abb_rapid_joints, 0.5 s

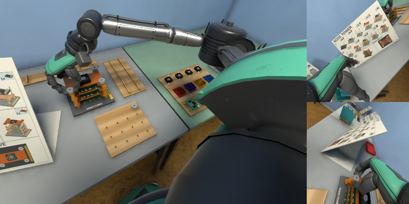R joints 75 57 -70 108 85 -57 -11, 506 -126 119, 1 1 -100, 54 84 2, 15, tips 14 32 124, 24 61 125, 7 63 125, -10 40 61, -21 39 55. L joints 59 116 -50 126 116 -48 -17, 383 371 214, 0 0 -100, -88 48 0, 96, tips 15 12 123, 21 -106 124, 4 -106 125, -13 -107 122, -28 -104 102. Torso joints 237. Base. Head -46 46. Camera 111 -58 483, 38 -50 -78, -71 -70 9
T_ROB_R: MoveAbsJ [75.1,56.6,-70.3,107.5,85.1,-56.9,-10.9], vmax, fine, tool0;
T_ROB_R: g_MoveTo 14.8;
T_ROB_R: Set_thumb [14.4,32.1,124.0];
T_ROB_R: Set_index [24.0,60.8,125.4];
T_ROB_R: Set_middle [6.6,62.9,124.6];
T_ROB_R: Set_ring [-9.6,39.6,60.7];
T_ROB_R: Set_little [-20.6,39.1,54.6];
T_ROB_L: MoveAbsJ [59.0,115.9,-50.3,126.5,115.6,-48.2,-17.4], vmax, fine, tool0;
T_ROB_L: g_MoveTo 96.0;
T_ROB_L: Set_thumb [15.1,12.0,123.1];
T_ROB_L: Set_index [21.1,-105.7,124.2];
T_ROB_L: Set_middle [4.0,-106.2,125.3];
T_ROB_L: Set_ring [-12.5,-106.9,121.5];
T_ROB_L: Set_little [-28.1,-104.4,102.2];
Set_torso [237.3];
Set_base [0.0,0.0,0.0];
Set_head [-45.8,46.1];

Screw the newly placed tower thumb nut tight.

T_ROB_R: MoveAbsJ [72.4,49.9,-70.4,119.7,41.6,-81.5,65.2], vmax, fine, tool0;
T_ROB_R: g_MoveTo 0.5;
T_ROB_R: Set_thumb [16.5,37.4,123.0];
T_ROB_R: Set_index [22.8,57.5,124.5];
T_ROB_R: Set_middle [5.6,60.6,123.8];
T_ROB_R: Set_ring [-9.6,40.5,57.4];
T_ROB_R: Set_little [-21.1,40.7,52.3];
T_ROB_L: MoveAbsJ [58.8,115.8,-50.4,126.4,115.4,-48.0,-17.4], vmax, fine, tool0;
Set_torso [238.2];
